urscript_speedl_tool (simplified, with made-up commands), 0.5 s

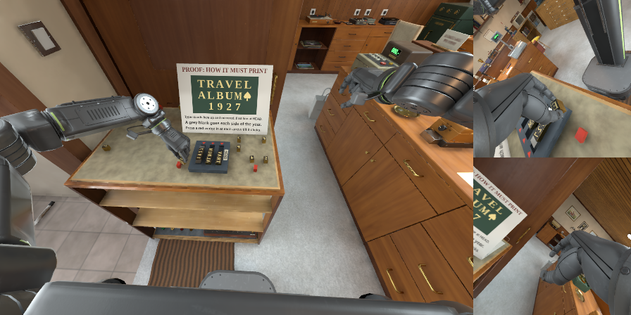R 289 221 401, 2 88 47, 4 -47 88, 19, tips 12 18 104, 13 61 105, 6 37 63, -9 34 55, -18 33 50. L -197 441 367, 2 100 1, -88 1 48, 9, tips 13 -23 104, 14 -52 105, 5 -37 54, -8 -34 49, -18 -33 44. Base. Camera 537, 0 76 65, 100 0 0

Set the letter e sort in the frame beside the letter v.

right: speedl(in_tool([-0.001, 0.000, 0.000, 0.00, 0.00, 0.00]), a=5)
right: rq_move(195)
right: set_thumb([0.000, 0.000, 0.000])
right: set_index([0.000, 0.000, 0.000])
right: set_middle([0.000, 0.000, 0.000])
right: set_ring([0.000, 0.000, 0.000])
right: set_little([0.000, 0.000, 0.000])
left: speedl(in_tool([-0.180, -0.106, 0.023, -0.04, 0.04, -0.56]), a=5)
left: rq_move(255)
left: set_thumb([0.000, 0.000, 0.000])
left: set_index([0.000, 0.000, 0.000])
left: set_middle([0.000, -0.002, -0.003])
left: set_ring([0.000, -0.002, -0.004])
left: set_little([-0.001, -0.002, -0.002])
set_base([0.000, 0.000, 0.000])
